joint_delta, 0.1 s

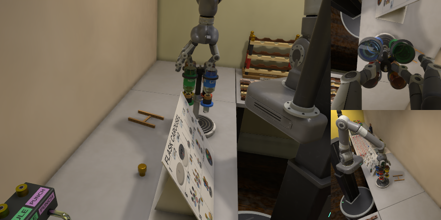R joints 16 10 44 125 -23 54 -44, 429 182 310, 2 2 -100, 44 90 3, 25, tips 0 -26 175, 30 94 176, 0 23 178, -30 95 176. Torso joints 839. Base. Camera -481 759 660, 80 -37 -47, -40 -91 3

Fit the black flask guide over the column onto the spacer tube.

R500500500500500500500498t500498500i500500500r500500500 B500500500
